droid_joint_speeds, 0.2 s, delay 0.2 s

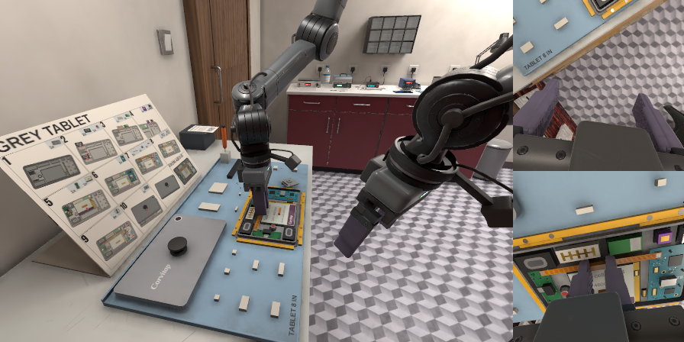R joints 16 4 -58 62 -47 -61 107, 282 18 30, -10 3 -99, -14 -99 -1, 19. L joints -57 20 -3 122 -24 -46 -12, 109 214 138, 18 -21 -96, -77 -64 0, 94. Torso joints 726. Base. Camera 254 511 395, 7 -88 -47, -100 -8 -1

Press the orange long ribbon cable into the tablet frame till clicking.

[-0.01, 0.00, 0.00, 0.00, 0.00, 0.00, 0.00, 0.64, -0.01, 0.00, 0.00, 0.00, 0.00, 0.00, 0.00, 0.01, 0.000, 0.000, 0.000, 0.00]
